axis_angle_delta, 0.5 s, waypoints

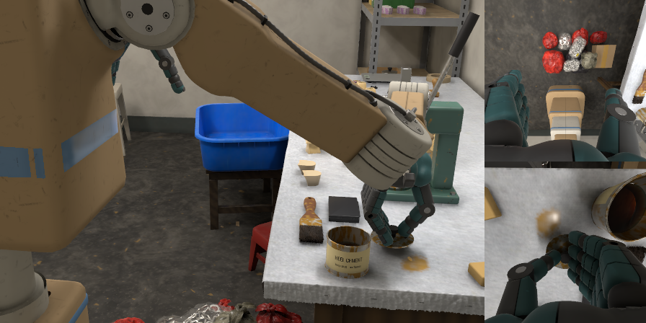R 447 -609 55, 1 0 -100, 1 100 0, 13, tips 0 -22 180, 43 17 183, 14 17 183, -14 17 183, -43 17 183. L 678 -7 289, 0 0 -100, 0 -100 0, 156, tips 0 97 180, 43 -93 183, 14 -93 183, -14 -93 183, -43 -93 183. Camera -605 -435 582, 93 13 -35, 13 -99 0

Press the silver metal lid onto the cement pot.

right position: -3.5 3.6 8.0; rotation: 0.84 0.29 0.46 0.9; gripper: 0.0; thumb: 0.0 2.4 -1.1; index: 0.0 -1.0 -0.4; middle: 0.0 -1.0 -0.4; ring: 0.0 -1.0 -0.4; little: 0.0 -1.0 -0.4
left position: 0.0 -0.1 -0.1; rotation: -0.61 -0.79 -0.02 0.1
